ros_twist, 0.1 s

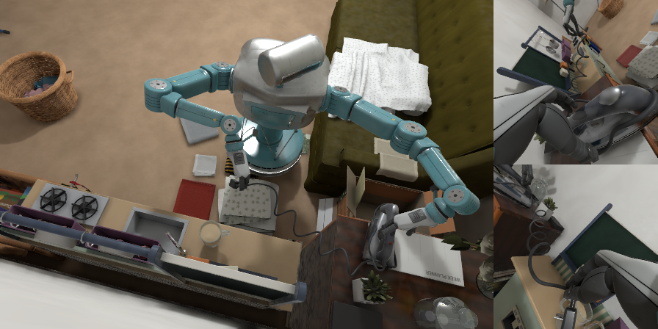R 613 -43 837, 28 13 -95, 86 40 31, 1, tips 17 36 126, 22 52 126, 5 52 124. L 678 484 877, 26 9 -96, -33 94 0, 82, tips 15 2 125, 22 -96 126, 4 -95 126. Camera 1023 14 1798, -46 -6 -89, -23 97 5

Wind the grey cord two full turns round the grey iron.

right_twist: {linear: {x: 0.000, y: 0.000, z: 0.000}, angular: {x: 0.00, y: 0.00, z: 0.00}}
right_gripper: {position: 0.000}
right_thumb: {thumb_x: 0.000, thumb_y: 0.000, thumb_z: 0.000}
right_index: {index_x: 0.000, index_y: 0.000, index_z: 0.000}
right_middle: {middle_x: 0.000, middle_y: 0.000, middle_z: 0.000}
left_twist: {linear: {x: 0.004, y: 0.002, z: -0.005}, angular: {x: 0.00, y: 0.00, z: 0.00}}
left_gripper: {position: 0.082}
left_thumb: {thumb_x: 0.000, thumb_y: 0.000, thumb_z: 0.000}
left_index: {index_x: 0.000, index_y: 0.000, index_z: 0.000}
left_middle: {middle_x: 0.000, middle_y: 0.000, middle_z: 0.000}
